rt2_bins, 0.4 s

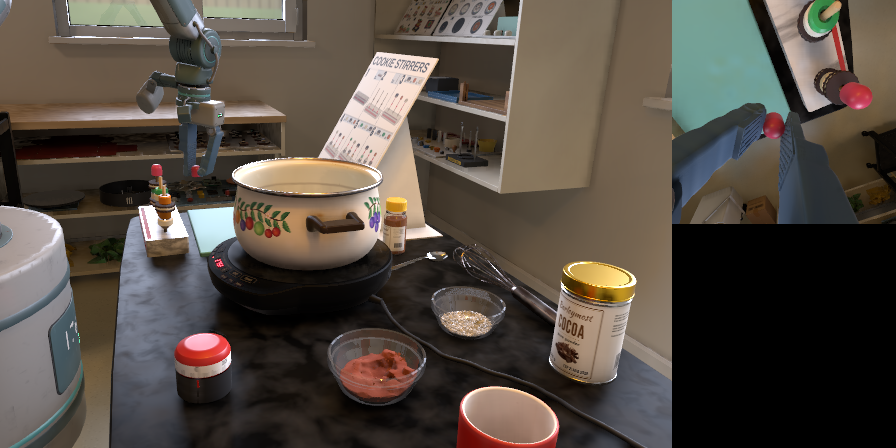R 359 497 114, -8 8 -99, -80 59 11, 20. Base. Camera 284 -710 397, 29 90 -32, 95 -30 2

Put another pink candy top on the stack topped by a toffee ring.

0 99 65 162 128 128 128 211 128 128 128
